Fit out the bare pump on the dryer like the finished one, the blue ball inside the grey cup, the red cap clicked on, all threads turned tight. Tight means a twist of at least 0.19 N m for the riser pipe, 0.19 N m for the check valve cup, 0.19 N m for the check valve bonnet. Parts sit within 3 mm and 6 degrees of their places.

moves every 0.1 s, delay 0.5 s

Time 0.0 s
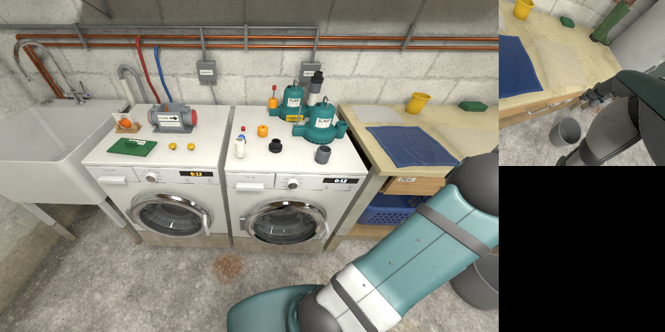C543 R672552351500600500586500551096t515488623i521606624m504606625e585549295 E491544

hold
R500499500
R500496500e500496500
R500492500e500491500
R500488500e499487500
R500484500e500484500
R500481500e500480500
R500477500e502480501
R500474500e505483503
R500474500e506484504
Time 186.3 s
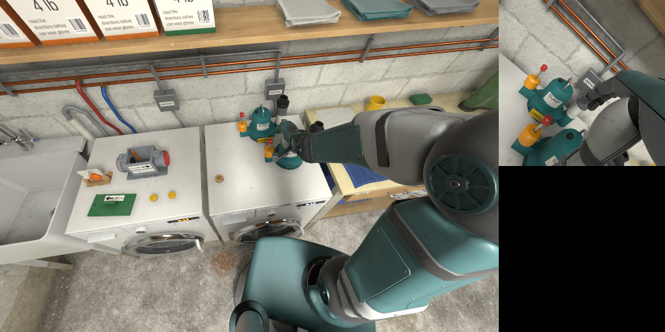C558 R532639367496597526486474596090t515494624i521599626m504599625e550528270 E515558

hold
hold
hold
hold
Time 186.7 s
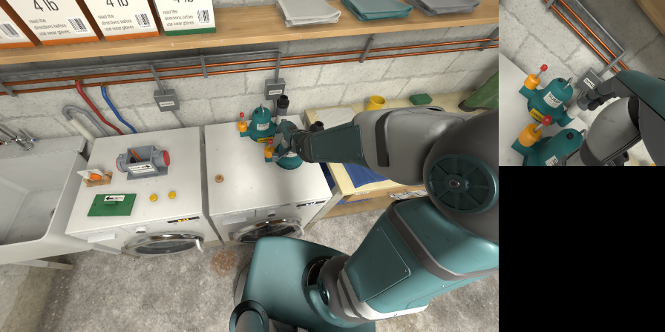C558 R532639367496597525486474596090t515494624i521599626m504599625e550528270 E515558

hold
hold
hold
hold
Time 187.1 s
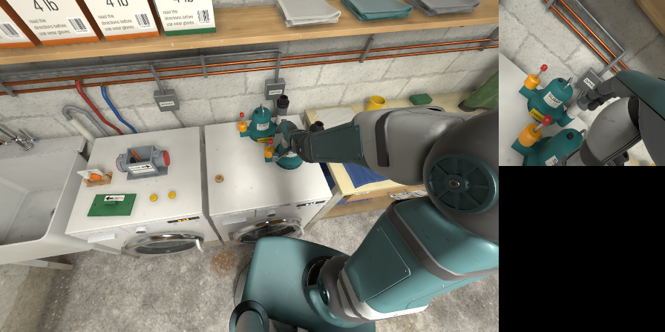C558 R532639367496597525486474596090t515494624i521599626m504599625e550528270 E515558

done
